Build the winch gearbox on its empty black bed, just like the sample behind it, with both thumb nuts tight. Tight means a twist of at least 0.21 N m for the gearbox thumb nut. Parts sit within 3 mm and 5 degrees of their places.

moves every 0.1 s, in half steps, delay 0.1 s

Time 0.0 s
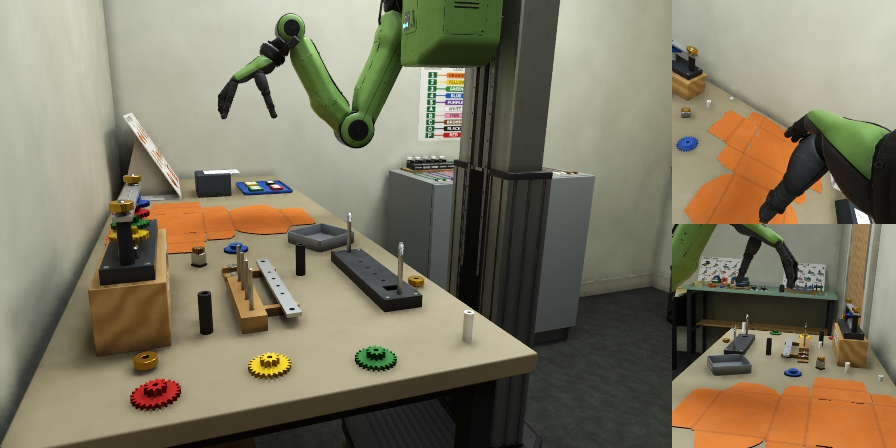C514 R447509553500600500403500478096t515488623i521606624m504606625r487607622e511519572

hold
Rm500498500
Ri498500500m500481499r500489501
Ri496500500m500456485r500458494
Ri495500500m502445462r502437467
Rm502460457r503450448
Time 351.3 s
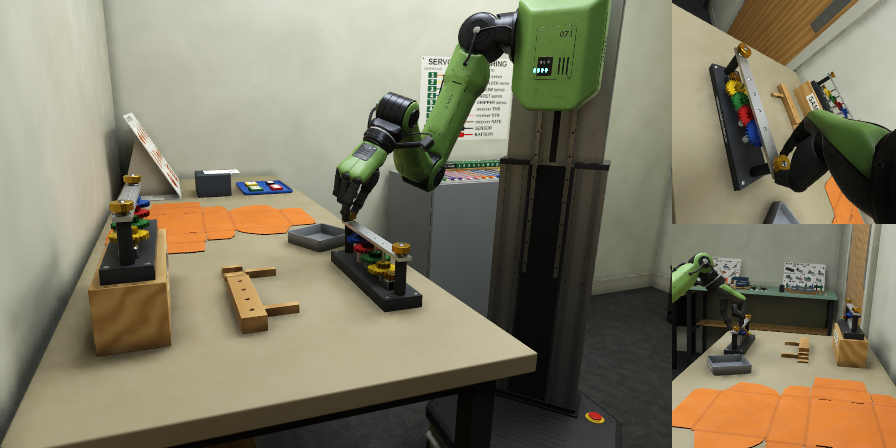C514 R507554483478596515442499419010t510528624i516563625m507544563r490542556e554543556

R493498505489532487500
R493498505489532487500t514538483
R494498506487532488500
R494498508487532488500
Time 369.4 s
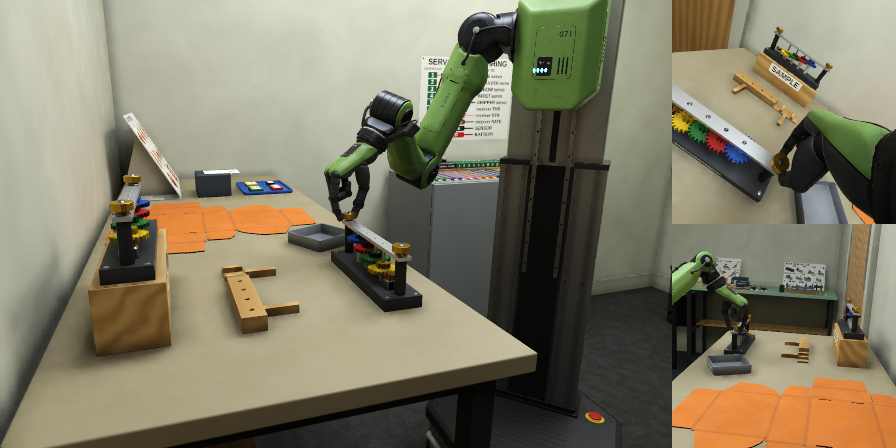C514 R506554484502600495408500460010t506530623i516565626m507545563r490543556e551541558

R500500500t505492501i500507500m500499504r500499504
Rt507492501i499507500m500498507r500499505
Rt506495501i499503500m500498507r500499505
Rt504499501m499500506r500499505
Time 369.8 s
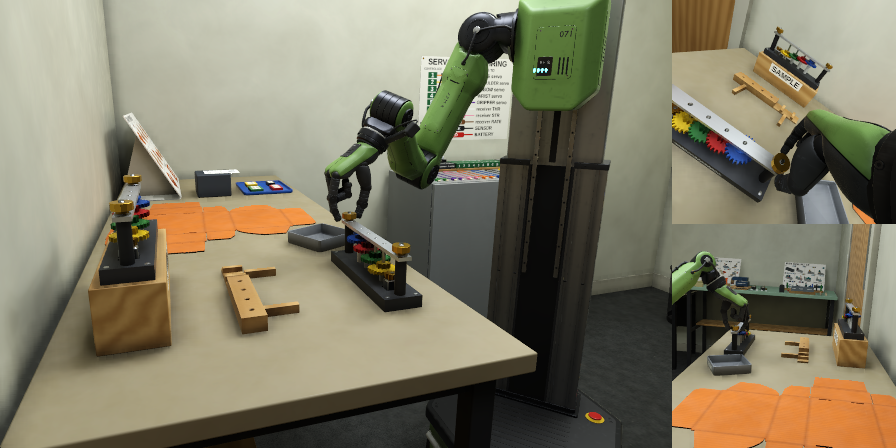C514 R506554484502600495408500460020t511522624i516572626m507543567r490542559e551541558

Rm499501505r500499505
Rt501501500
hold
hold
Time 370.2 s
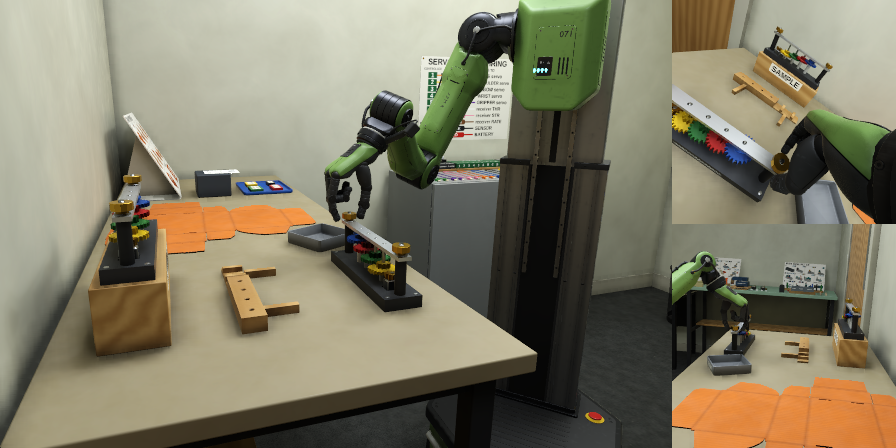C514 R506554484502600495408500460021t515522624i516572626m506543574r490540566e551541558

R501500497500498500500
R502498495508484504500
R504498494517468511500
R504498494522456515500
R504500494523454517500
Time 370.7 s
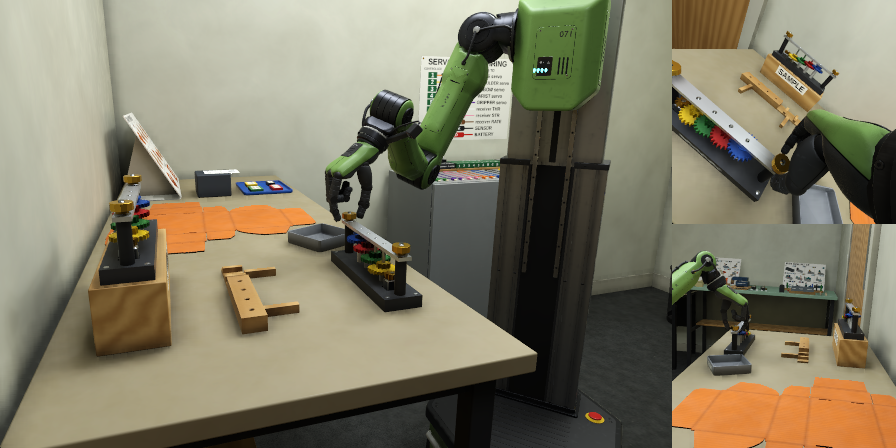C514 R506554484499600501414500450021t515522624i516572626m506544574r490540566e551541556

R505500496521454518500
R506502498520454521500
R508502497518454521500
R508502499516456522500
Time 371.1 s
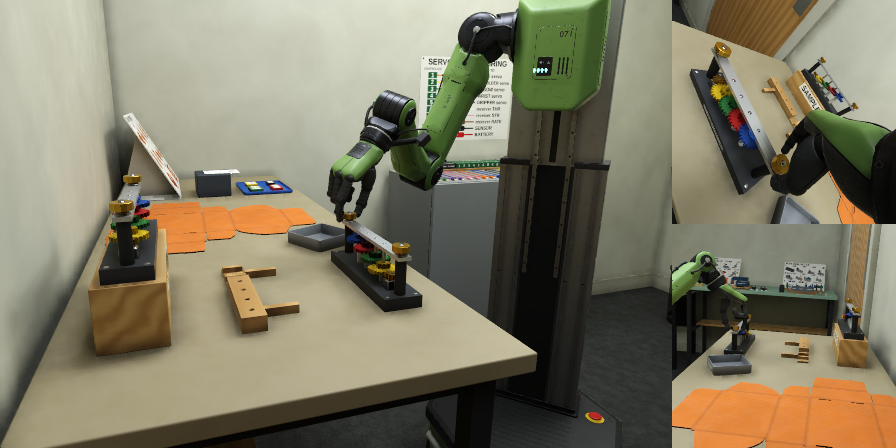C514 R506554483483598514436499423021t515522624i516572626m506544574r490540566e553542555

R504500499510470516500
R502500499505488507500
hold
hold
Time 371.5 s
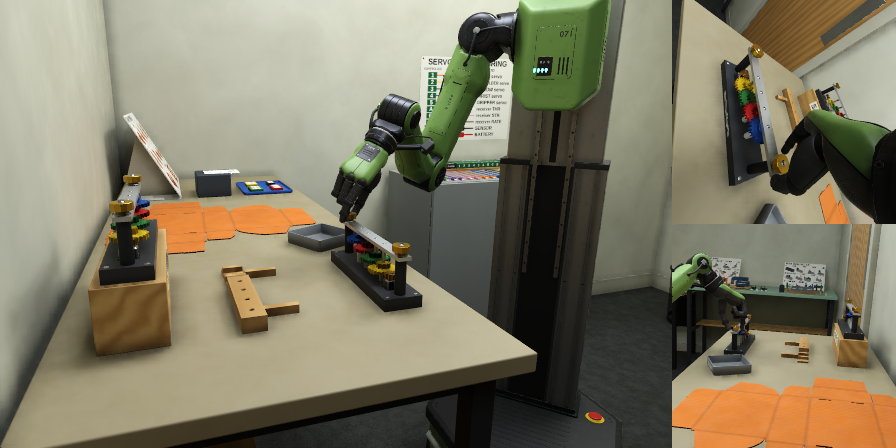C514 R507554483469594516454500411021t515522624i516572626m506544574r490540566e555543557

Rt500502500i499497500
Rt500504500i499495500
Rt500504500i499495500
Rt500504500i500494500
Rt500504500i500494500
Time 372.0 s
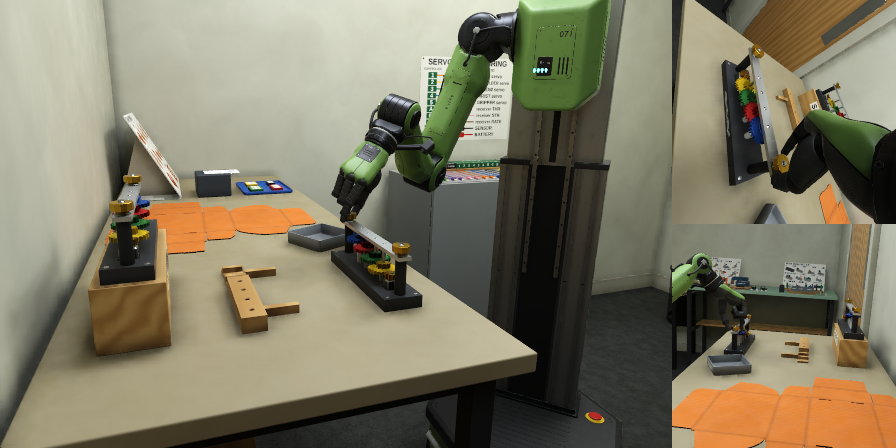C514 R507554483469594516454500411016t515525624i515568626m506544574r490540566e555543557

Rt500501500i501493500
Rt501509498i502489497
Rt502524492i504476490m500500497r500500497
Rt504536485i506465482
Rt505536484i507466482m500500497r500500497
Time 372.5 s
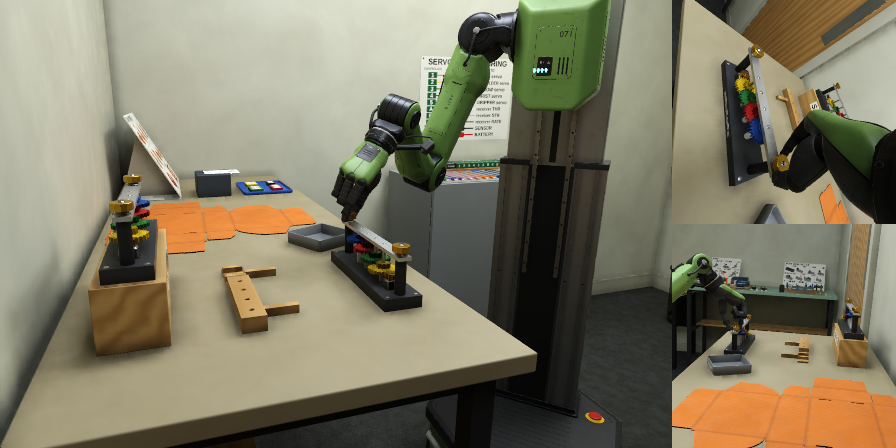C514 R507554483469594516454500411011t515527624i515563626m506544573r490540565e555543557

Rt506537484i507465483m500500497r500500497
Rm500500497
Ri507465482m500500497r500500497
R498498501496510495500m500500497r500501497
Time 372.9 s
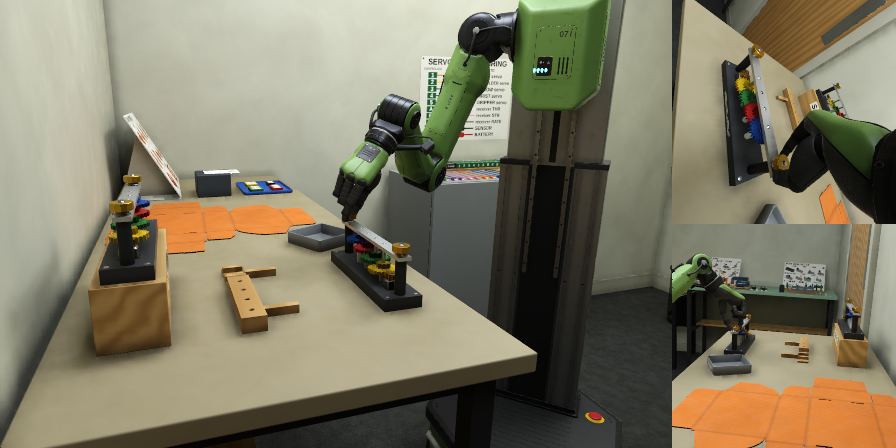C514 R507554483469594516454500411010t514528624i515563625m506544569r490540561e555543557

R496498501493522487500
R494498502490530484500m500500497r500501498
R495498504490530484500
R495498504488530485500t510537484m500500497r500501498
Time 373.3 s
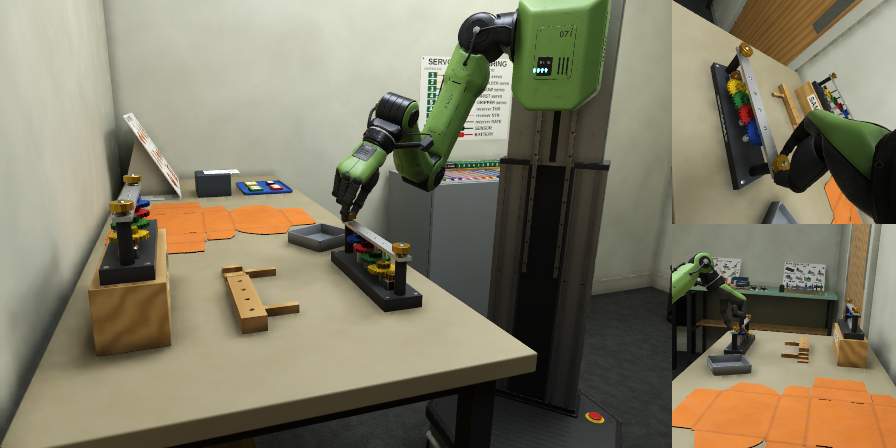C514 R507554483477596515443500418010t511528624i516563625m506544566r490542558e554543555

R495498504488532485500
R496498506487532488500
R496498506487532488500t514537484i506466483m500501499r500501499
R496498508485532488500
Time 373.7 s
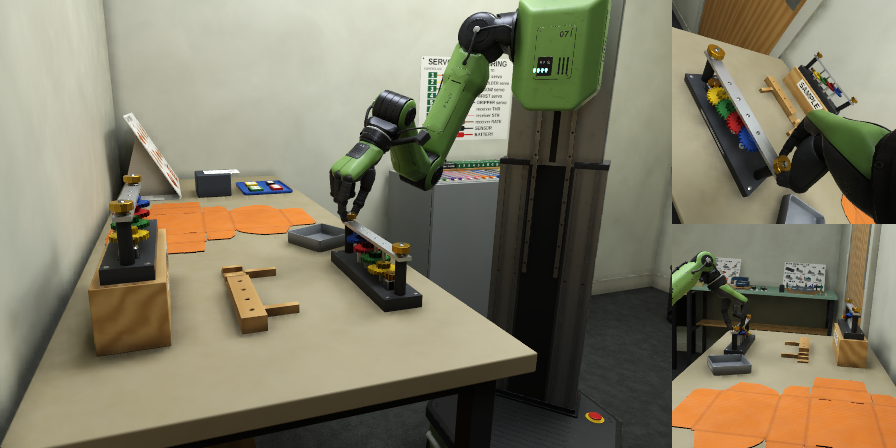C514 R507554483490599510427500432010t507528624i516562625m506544563r490543556e552542555

R496498508485532488500t517537483
R499498504485532488500
R501498502484530491500
R503498501482528491500
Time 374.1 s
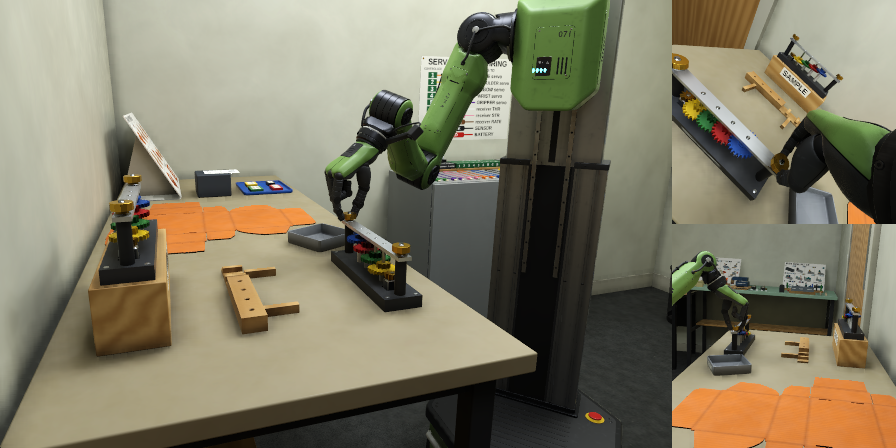C514 R506554484500600501413500450008t508530623i516562625m506545562r490543555e551541556

R503498501483526493500t518535484
R503498501487518494500
R502498499495510498500
Rt521534484
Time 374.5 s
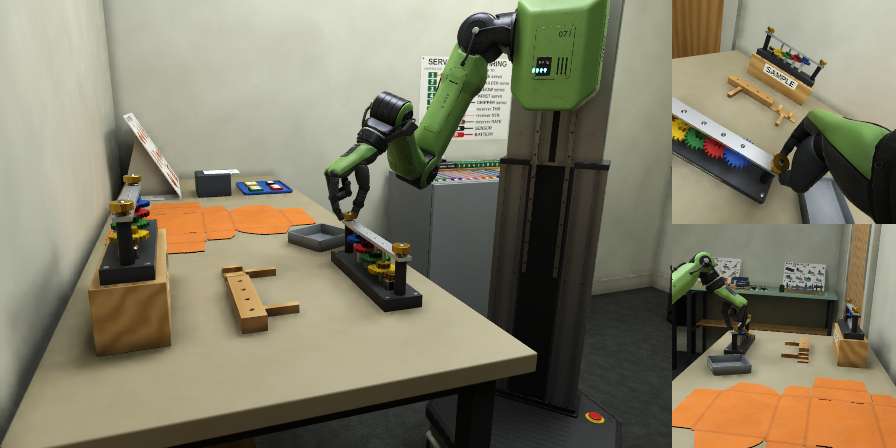C514 R506554484504599489406500466007t506531623i516563625m506545562r490543555e551541559

hold
R502500499500500500500t522535483
hold
Rt523535483i506467484
hold
R501500497
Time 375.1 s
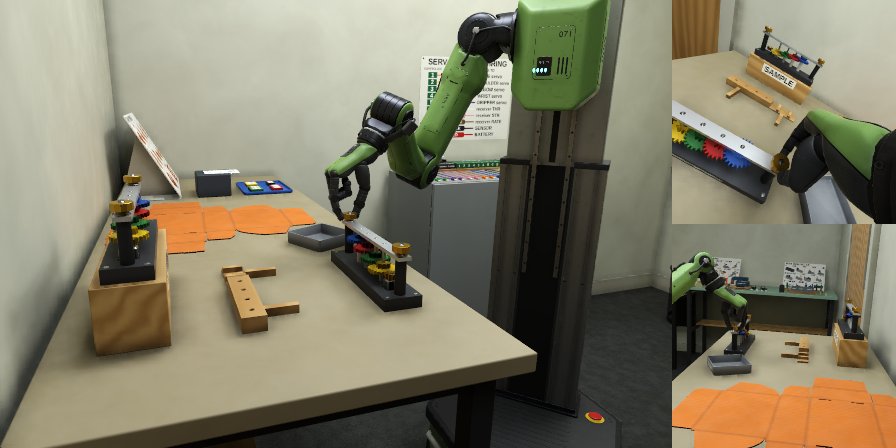C514 R506554484504599489406500467009t511530623i516563625m506545562r490543555e551541559

hold
hold
R502500499500500500500
hold
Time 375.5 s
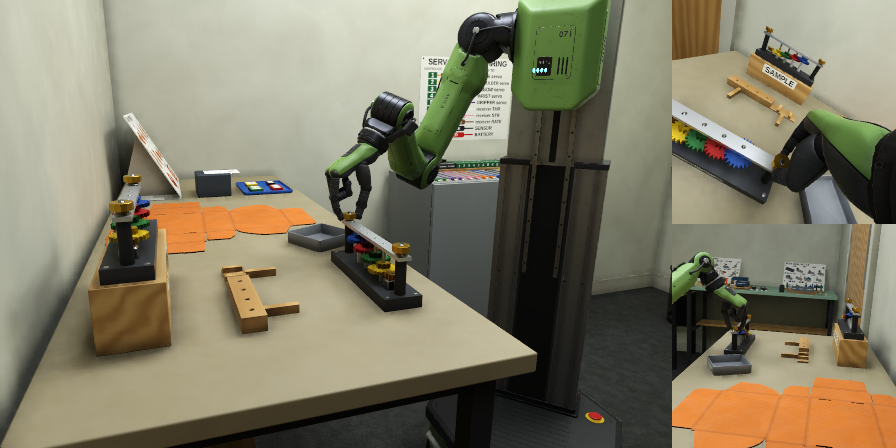C514 R506554484504599489406500466010t516529624i515563625m506545562r490543555e551542559

R500500500t512536483
hold
Rt510528489i505474489
Rt503510497i501491497
Rt500499500i500501500
Rt501498500i500502500
Rt501497500i500503500
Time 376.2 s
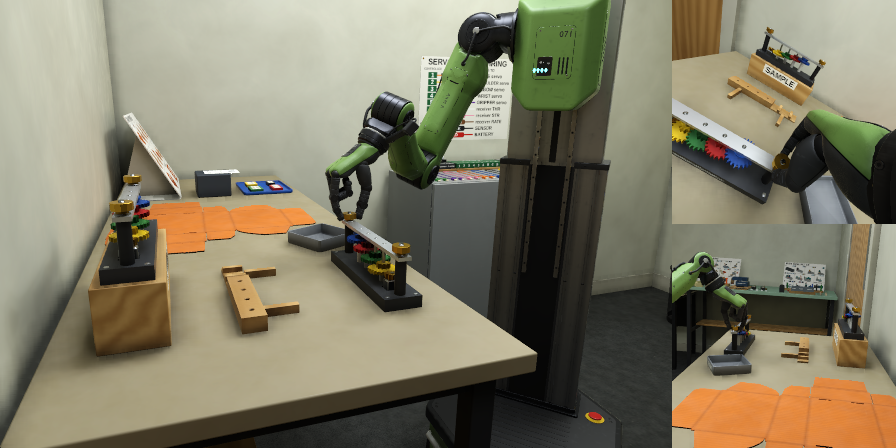C514 R506554484503599489406499466012t515528624i515565625m506545562r490543555e551542559

Rt501496500i500503500
Rt500493500i500507500m500499505r500498504
Rt499495500i500505500m500498507r500497506
Rt499498500m500499508r500498508
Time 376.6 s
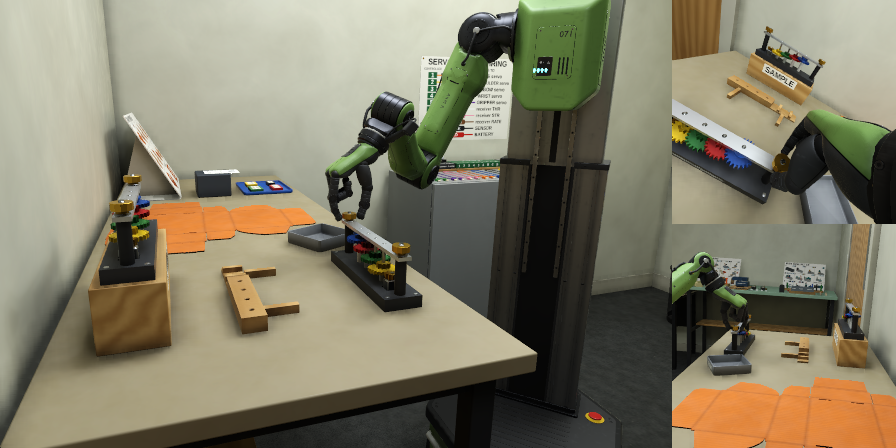C514 R506554484504599489406500466019t516523624i515570626m506545563r490543556e551542559

Rm500500506
Rm500500502r500500504
Ri500499500m500500502
Rm500500502r500500502
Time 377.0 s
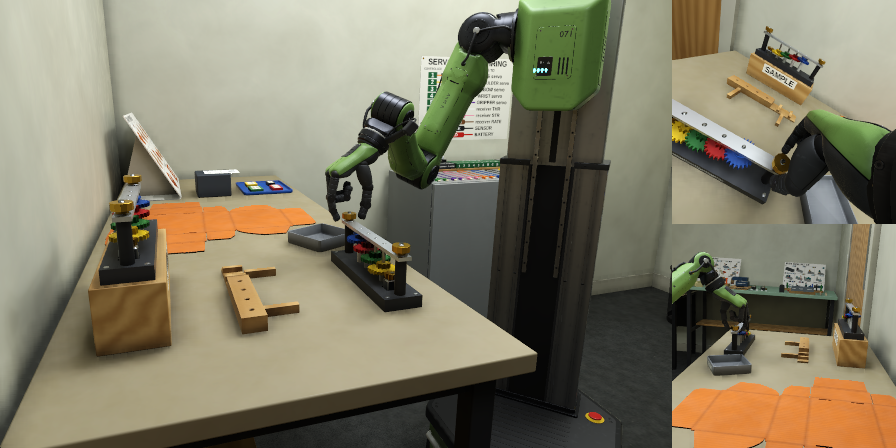C514 R506554484504599489406500466022t516521624i515573626m506543572r490541565e551542559

hold
hold
R501498497512484504500t500501500
R501498496522466509500
R502498493526456514500
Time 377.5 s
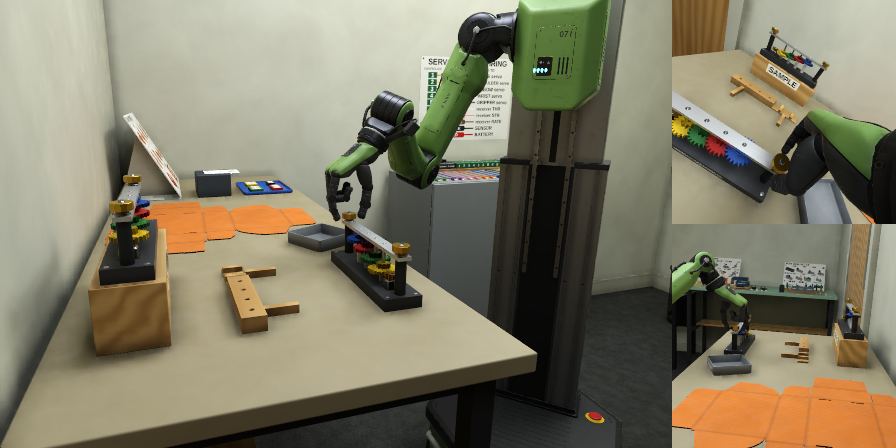C514 R506554484502600495409500459021t516521624i515572626m506543573r490541566e551541558

R504500494527450516500m500500501
R505500496526450519500t499500500
R505500496522450522500
R506500498521450522500
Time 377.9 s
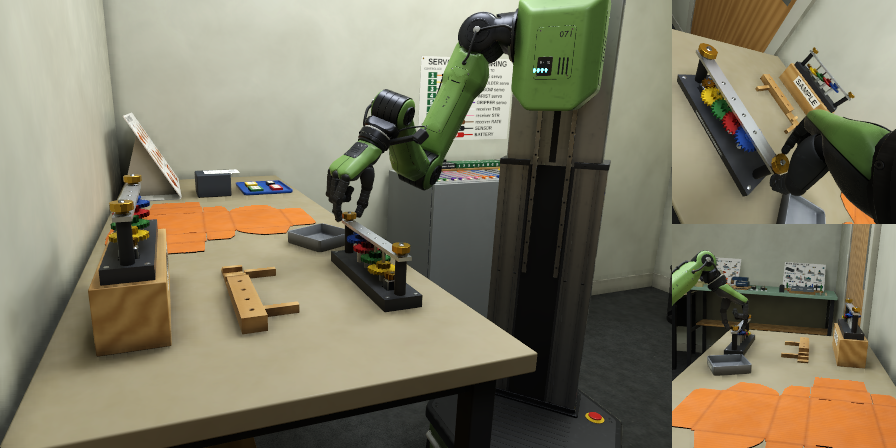C514 R506554484488599512428500430021t515522624i515572626m506543574r490541566e552542555

R508502497519450525500
R508502499516452526500
R508502499513456525500
R504502501508472516500
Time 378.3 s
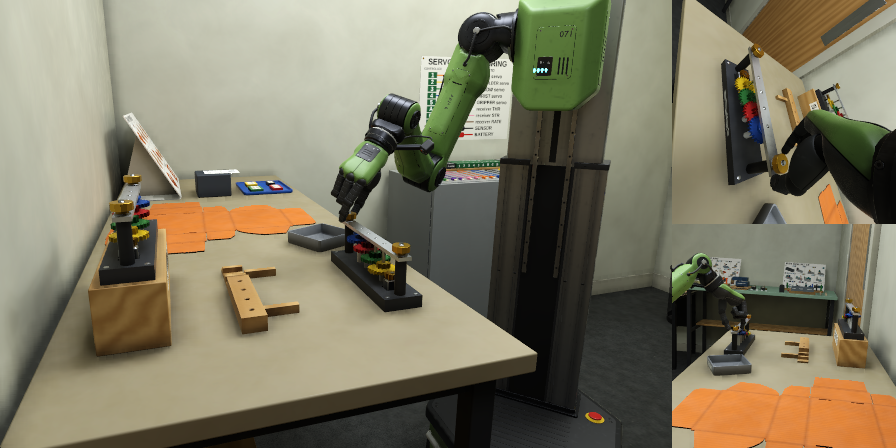C514 R507554483465592516458500409021t515522624i515572626m506543574r490541566e555543557

hold
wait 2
R500500500500500500500
Rt500504500i500494500
hold
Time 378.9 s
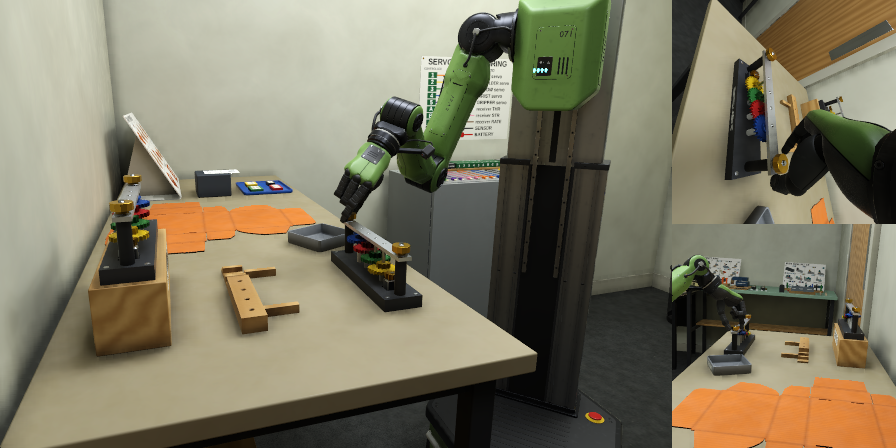C514 R507554483459590515465500406021t515522624i515572626m506543574r490541566e556544559

Ri500494500
Rt500503501i500494500
Rt500503501i500494500
Rt500504500i500499499
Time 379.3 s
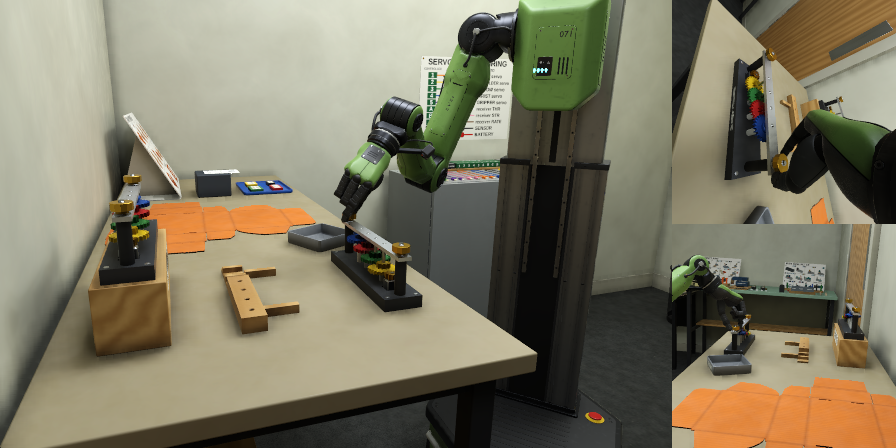C514 R507554483459590515465500406014t515526624i515566626m506543574r490541566e556544559

Rt500503499i500496499
Rt502516495i503483494m500500498r500500498
Rt503529489i505470488m500500497r500500497
Rt504537484i507462481m500500497
Rm500500497r500500497
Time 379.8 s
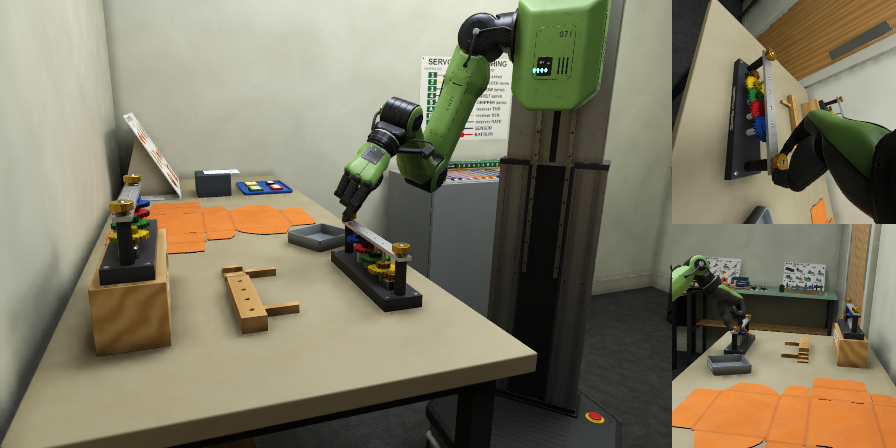C514 R507554483459590515465500406009t515529624i517563625m506543572r490541564e556544559

Rt504536484m500500497r500500497
Rm500500497
Rm500500497r500500497
R500498500499506496500
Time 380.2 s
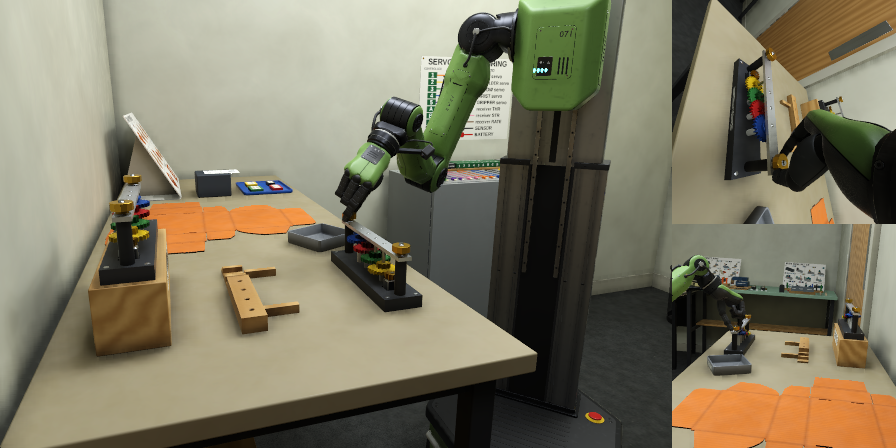C514 R507554483459590515465500406009t515529624i516563625m506543568r490541561e556544559

R500498500496516489500m500500497r500501497
R498498501493524486500
R496498501492528484500t506536483m500500497r500501498
R496498501490530484500
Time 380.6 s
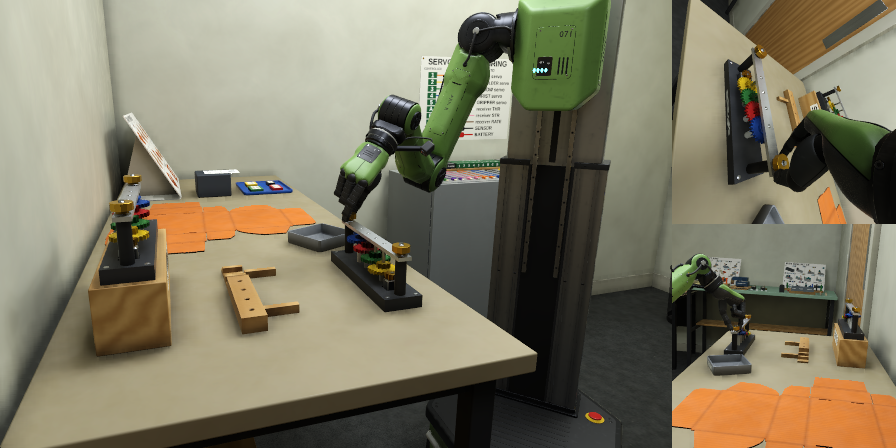C514 R507554483468593516454500411009t512529624i516563625m507543565r490542557e555543557

R496498501490530484500t509536484m500501498r500501499
R496496501490530484500
R495496504490532484500t512537483m500501499r500501499
R495498504488532485500
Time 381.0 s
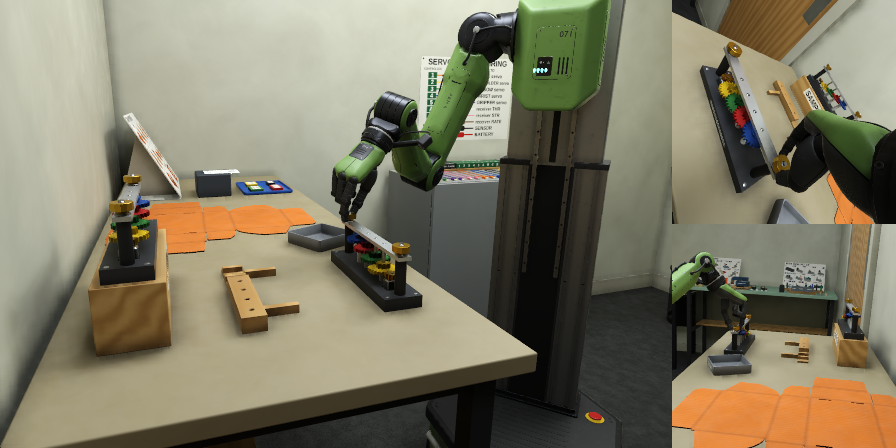C514 R507554483483598514436500423009t509529624i517562625m507544563r490543556e553542555

R496498506487532486500t515537483i505465482
R496498506487532488500
R496498508487532488500t519537483
R498498507485532488500
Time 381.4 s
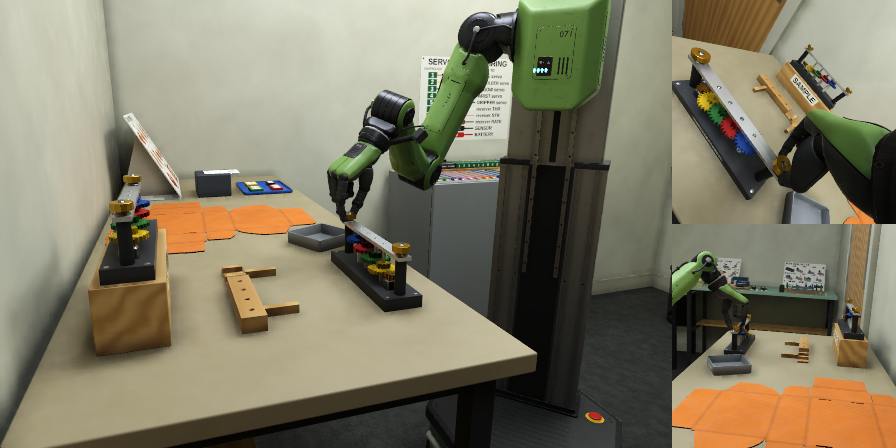C514 R506554483494600507420500439009t506529623i517562625m507545563r490543555e552542555

R501496504483532489500
R504496499484530491500t518535484i506466483
R504496499484528491500
R504496501483526493500t521535484
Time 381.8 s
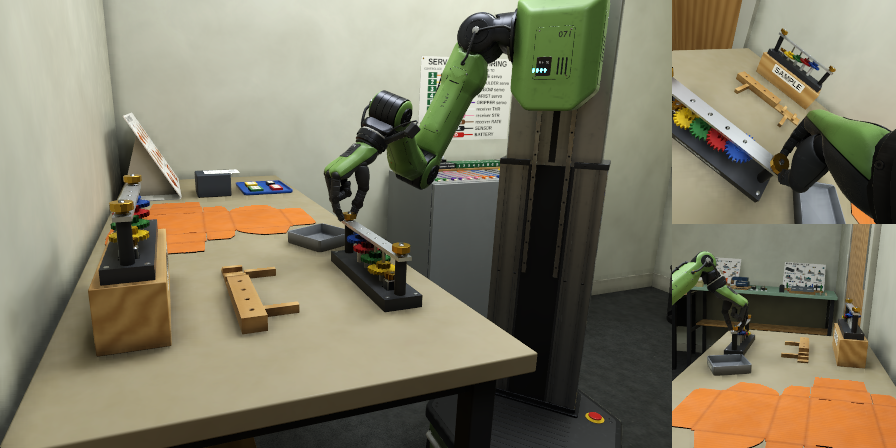C514 R506554484502600495409500458007t506531623i516562625m507545563r490543555e551541557

R504496501481526494500
R504498499481524494500
R504498499481522494500t524534484
R504498501482522496500
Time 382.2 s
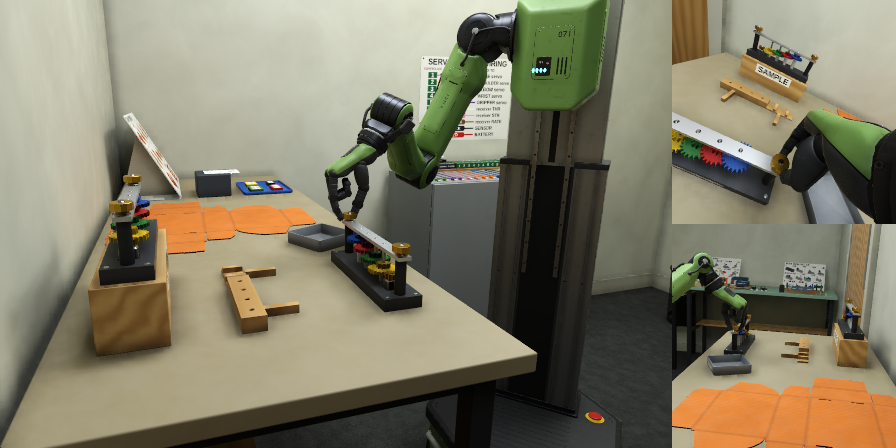C514 R506554484505598482403500475005t504533622i517562626m507545563r490543555e551542560

R504498501480520496500t514531486i506464481
R504498499484516497500
hold
Rt518526489
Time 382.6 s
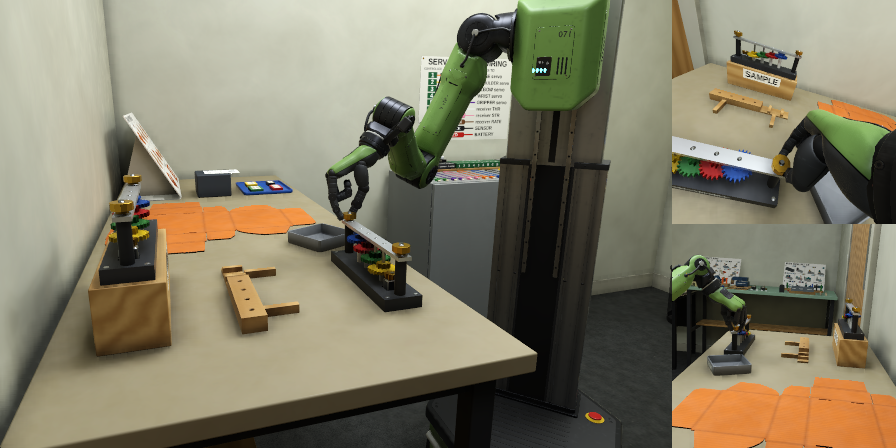C514 R506554484504595470401500486000t499539619i517562625m507545563r490543555e552542564

hold
hold
R504498499
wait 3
Rt518522491i505468483m500500501r500500501
Rt514510498i502481492m500499504r500499504
Rt514492504i499501499m500499508r500499505
Rt513483505i498511500r500497507
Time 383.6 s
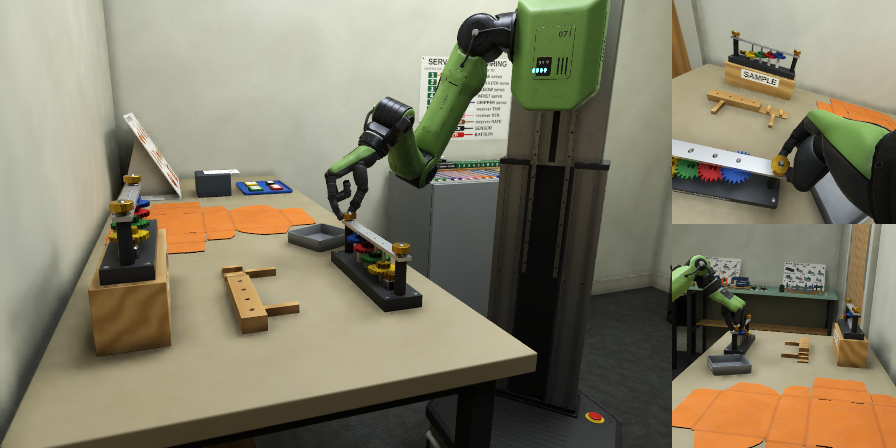C514 R505554484504595470401500487000t499539619i517561625m507544564r490543557e552542565

Rt515482505i498512500r500498507
Rt514485503i498511500m500500502
Rt507494501i499503500m500500502
Rt502500500i500499500m500500502
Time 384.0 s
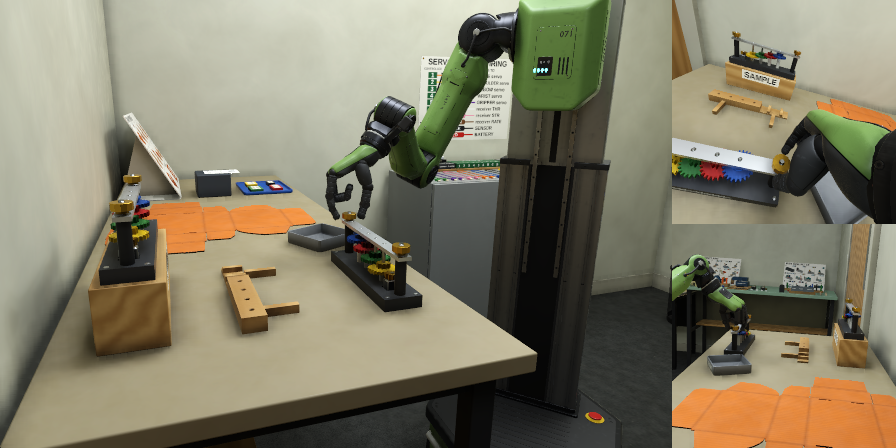C514 R506554484504595470401500487022t514521624i515573625m507544571r490540565e552542565

Rm500500502
Rt499502500m500500502
Rt499501500
hold
